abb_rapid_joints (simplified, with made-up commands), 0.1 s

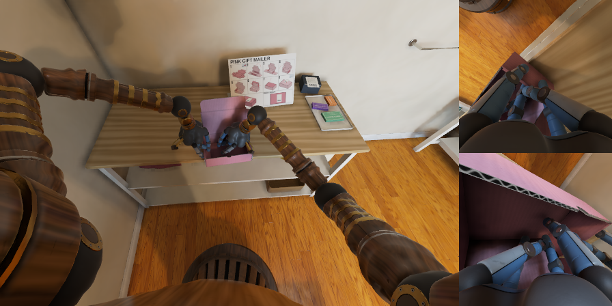R joints 20 39 -62 87 54 -82 -40, 681 110 835, 2 48 -88, 4 88 48, 0, tips 0 27 161, 31 5 189, -1 35 190, -37 2 191. L joints 49 96 -122 110 87 -50 -15, 622 232 869, 4 -14 -99, -26 95 -14, 0, tips 0 -26 161, 32 -3 190, -1 -34 190, -25 -1 188. Torso joints 374. Base. Head 8 55. Camera 109 12 1608, 57 8 -82, 14 -99 0
T_ROB_R: MoveAbsJ [19.6,39.2,-62.5,86.7,53.9,-82.3,-40.0], v10, fine, tool0;
T_ROB_R: g_MoveTo 0.0;
T_ROB_R: Set_thumb [0.0,26.9,161.3];
T_ROB_R: Set_index [31.5,4.9,189.3];
T_ROB_R: Set_middle [-0.8,34.8,189.9];
T_ROB_R: Set_ring [-37.4,2.5,190.5];
T_ROB_L: MoveAbsJ [48.7,95.7,-122.1,109.7,86.5,-49.8,-14.9], v10, fine, tool0;
T_ROB_L: g_MoveTo 0.0;
T_ROB_L: Set_thumb [0.0,-26.2,160.9];
T_ROB_L: Set_index [31.5,-2.8,189.6];
T_ROB_L: Set_middle [-1.3,-33.8,190.0];
T_ROB_L: Set_ring [-24.6,-1.2,188.4];
Set_torso [374.3];
Set_base [0.0,0.0,0.0];
Set_head [8.0,54.9];

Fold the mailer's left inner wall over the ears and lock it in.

T_ROB_R: MoveAbsJ [18.0,39.4,-62.2,85.3,55.4,-81.2,-42.5], v100, fine, tool0;
T_ROB_R: Set_thumb [0.0,28.9,159.2];
T_ROB_R: Set_index [31.5,4.4,189.3];
T_ROB_R: Set_middle [-0.8,32.4,189.7];
T_ROB_R: Set_ring [-32.3,3.9,190.0];
T_ROB_L: MoveAbsJ [50.1,95.0,-121.9,110.0,86.3,-48.5,-16.0], v60, fine, tool0;
T_ROB_L: Set_thumb [0.0,-26.1,160.3];
T_ROB_L: Set_index [32.6,-6.5,189.6];
T_ROB_L: Set_middle [-0.2,-15.9,183.9];
T_ROB_L: Set_ring [-36.8,-4.5,189.3];
Set_base [-0.1,-0.1,0.0];
Set_head [8.2,54.9];
